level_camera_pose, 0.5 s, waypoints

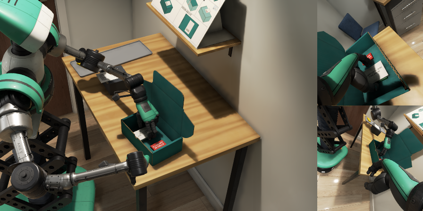R -67 1114 880, 0 100 1, -6 -1 100, 26, tips 14 27 125, 24 67 125, 6 67 126, -10 41 66, -21 39 59. L -32 1219 1212, 1 100 0, -58 0 81, 64, tips 15 -7 124, 24 -86 126, 6 -86 125, -10 -40 62, -21 -39 58. Base. Camera 1255, 1 66 75, 100 -2 0
R483779470500600501494499600026t500500500i500500500m500500500r500500500l500500500 L492805553501600500442500581064t500500500i500500500m500500500r500500500l500500500 B500500500

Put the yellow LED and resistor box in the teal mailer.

L491788555500600499441501581063t500499500i500501500r500500503l500500501
